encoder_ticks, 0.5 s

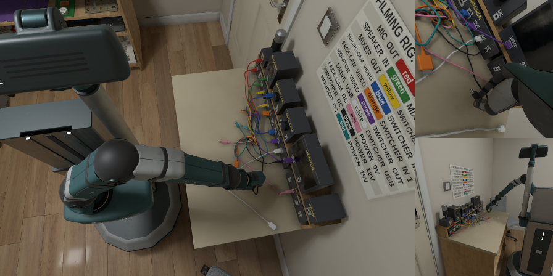R joints -84 30 106 5 -23, 120 593 51, 24 5 -97, -21 98 0, 0, tips 15 36 124, 16 57 125, 7 44 63. Torso joints 506. Base. Camera 260 352 996, -37 10 -92, 17 98 4
1091,2391,3250,2106,1792,0,15,36,124,16,57,125,7,44,63,506,0,0,2048

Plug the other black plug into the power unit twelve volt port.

1088,2384,3275,2095,1876,0,17,44,122,17,49,122,7,45,63,506,0,0,2048
